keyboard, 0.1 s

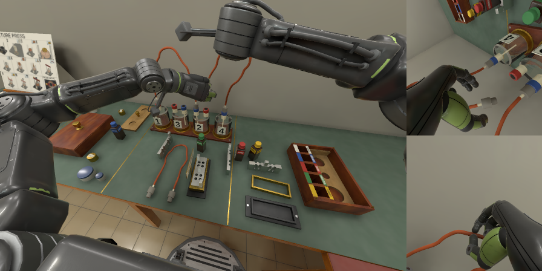R 87 104 480, 16 71 69, 17 -70 69, 0, tips 18 37 107, 19 54 108, 7 45 63, -10 43 56, -22 42 51. L -5 249 497, 22 34 92, -91 -27 31, 54, tips 15 -12 125, 24 -81 126, 6 -81 125, -10 -40 66, -21 -39 59. Base. Head 13 45. Camera 510, 0 71 71, 100 0 0

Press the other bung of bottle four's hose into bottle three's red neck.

L> x1
